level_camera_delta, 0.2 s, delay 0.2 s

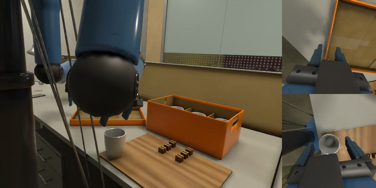R -85 235 628, -28 93 25, 68 0 74, 94. L -373 299 1016, 0 100 0, 99 0 14, 40. Base. Camera 387, 1 21 98, 100 -5 0

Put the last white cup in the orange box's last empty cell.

R498549496500501500500 L500500500 B500500500
